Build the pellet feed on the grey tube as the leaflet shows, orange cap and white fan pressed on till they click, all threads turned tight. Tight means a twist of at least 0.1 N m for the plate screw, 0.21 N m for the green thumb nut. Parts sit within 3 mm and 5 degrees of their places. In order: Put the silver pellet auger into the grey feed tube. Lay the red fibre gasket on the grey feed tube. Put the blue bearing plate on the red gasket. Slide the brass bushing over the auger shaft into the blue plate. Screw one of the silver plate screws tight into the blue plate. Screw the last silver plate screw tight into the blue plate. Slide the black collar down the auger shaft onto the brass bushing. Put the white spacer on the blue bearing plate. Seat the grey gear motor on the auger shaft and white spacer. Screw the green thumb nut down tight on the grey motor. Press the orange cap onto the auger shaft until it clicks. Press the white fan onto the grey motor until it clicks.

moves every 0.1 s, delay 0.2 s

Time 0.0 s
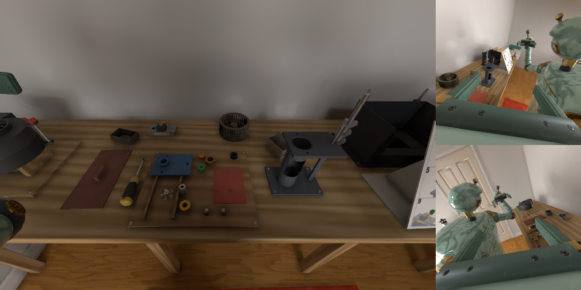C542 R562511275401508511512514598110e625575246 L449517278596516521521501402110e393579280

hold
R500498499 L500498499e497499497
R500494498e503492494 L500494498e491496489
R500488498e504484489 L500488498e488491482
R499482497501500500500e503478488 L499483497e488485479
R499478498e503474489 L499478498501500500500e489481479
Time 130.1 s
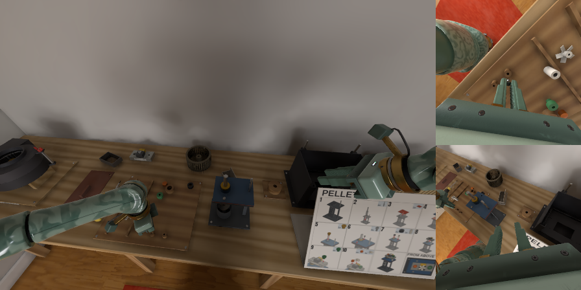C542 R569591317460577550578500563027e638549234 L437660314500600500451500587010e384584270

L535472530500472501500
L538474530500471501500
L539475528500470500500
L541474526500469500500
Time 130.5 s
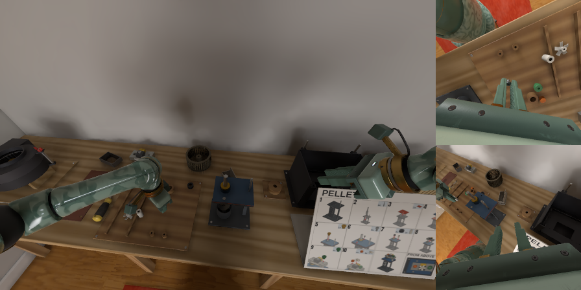C542 R569591317460577550578500563027e638549234 L450646325500600500422500562010e393584281

L541475524500469500500
L543475522501468500500
L544475519501466500500
L545474515500465500500
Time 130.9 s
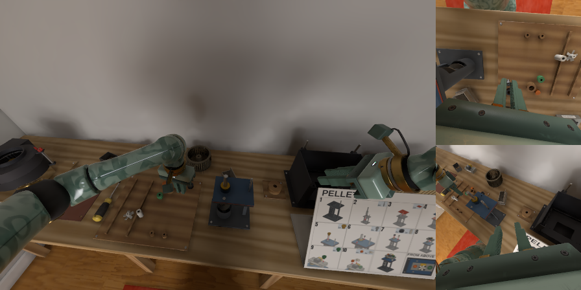C542 R569591317460577550578500563027e638549234 L467635337500600499402500521010e409581295

L545473512500464500500
L546473508501462500500e541482516
L546475504501460500500e541482512
L541481499501461500500e535483509
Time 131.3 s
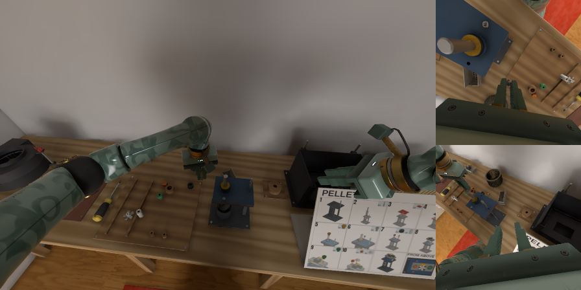C542 R569591317460577550578500563027e638549234 L486625344500600499404500471010e426573305

L533489495501464500500e528487506
L521502495501474500500
L509513497500485499500
L502518499500493499500
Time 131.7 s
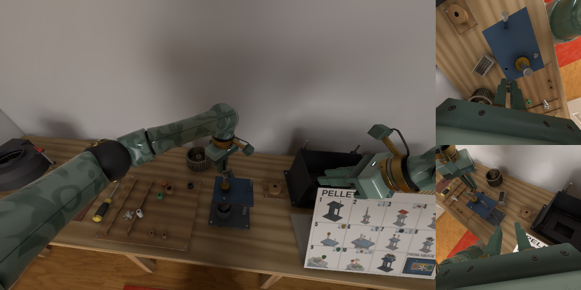C542 R569591317460577550578500563027e637549234 L504617345500600500435500424010e441566310

L500516499
L500509499
L500503500
hold
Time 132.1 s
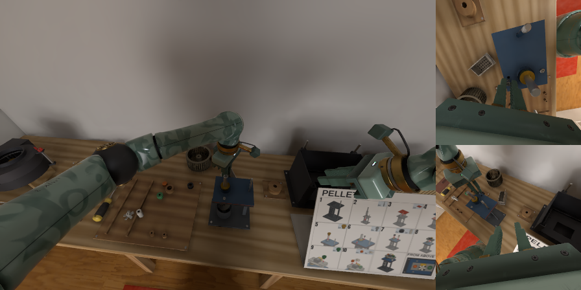C542 R569591317460577550578500563027e638549234 L507623344500600500447500415010e444569308

hold
hold
L500503499
L500506499
L500508499
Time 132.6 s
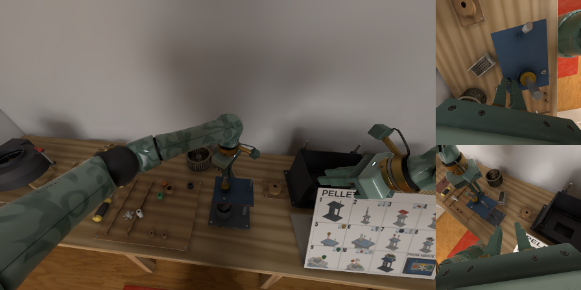C542 R569591317460577550578500563027e638549234 L507624344500600500447500415010e444570308

L500509500
L500508500
L500505499
hold
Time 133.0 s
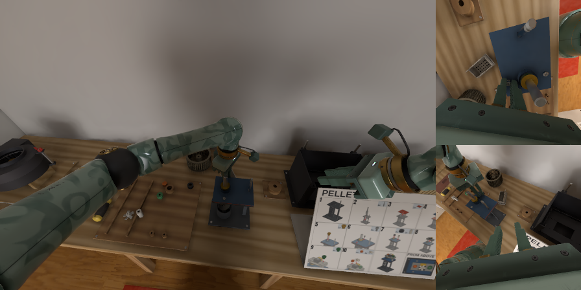C542 R569591317460577550578500563027e638549234 L507627344500600500447500415010e444571308

hold
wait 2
L500502500500504500500
L500502500500524500500
L500502500500545500500
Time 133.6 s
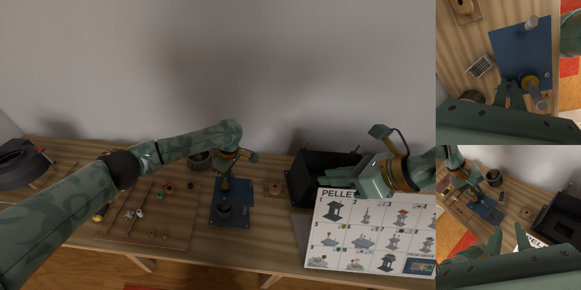C542 R569591317460577550578500563027e638549234 L507628344500600500446500416010e444572308

L500502500500556499500
L500502500499559499500
L500502500500559500500
L500502500500559500500
